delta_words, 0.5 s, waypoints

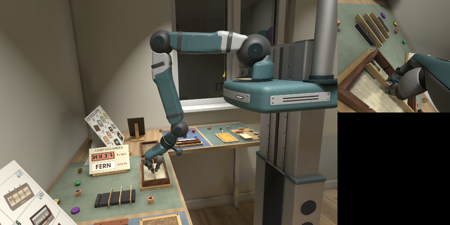R -93 454 866, -6 96 26, -100 -4 -7, 0, tips 15 38 125, 25 51 126, 6 53 126. Base. Camera 503, -1 21 98, 100 5 0

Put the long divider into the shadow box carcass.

R down 12 cw 1t501508498i499496499m500495498 B501500500
